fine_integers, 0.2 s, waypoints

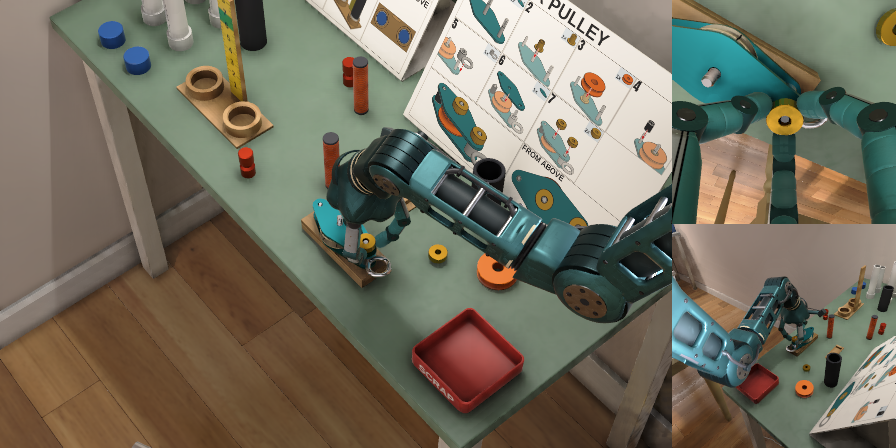R 544 79 66, 0 0 -100, -99 11 0, 22, tips 0 -19 151, 17 10 151, -17 10 151. Base. Camera -105 724 1316, 45 -41 -80, -70 -71 -3
54437,7937,6621,-20947,23346,-18,2218,0,-1888,15116,1710,987,15133,-1692,977,15107,0,0,0

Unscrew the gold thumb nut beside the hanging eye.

54442,7917,6632,-20128,24100,43,2293,0,-1938,15168,1817,1042,15135,-1793,1027,15107,1,-2,-4
